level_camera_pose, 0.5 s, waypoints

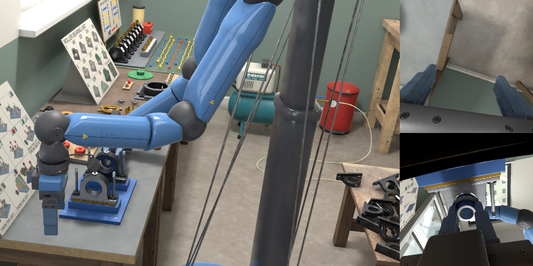R -205 758 1446, -8 0 -100, 100 0 -8, 28. L -269 702 1024, 0 100 0, 9 0 -100, 94. Base. Camera 832, 4 41 91, 100 -9 0
R449689611492500400600500492028 L433675506500600500509500400094 B500500500

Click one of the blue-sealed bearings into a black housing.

R449689608492500400600500492000
